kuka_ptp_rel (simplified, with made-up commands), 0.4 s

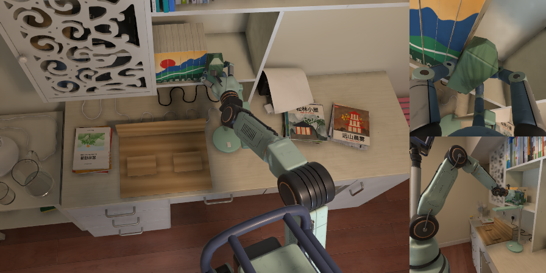R joints -2 15 102 39 -22 56, 690 -36 420, 93 -20 -32, -20 -98 2, 47, tips 0 -47 147, 15 17 143, -20 16 143. Torso joints 254. Base. Camera 33 375 1457, 38 -23 -90, -37 -92 8

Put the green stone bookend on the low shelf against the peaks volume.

PTP_REL {A1 -0.28, A2 1.80, A3 -0.53, A4 -1.22, A5 -1.21, A6 1.38}
GRIP(32.4)
SET_thumb({thumb_x 0.0, thumb_y -17.0, thumb_z 8.4})
SET_index({index_x -4.0, index_y 14.8, index_z 3.8})
SET_middle({middle_x -0.2, middle_y 11.5, middle_z 3.7})
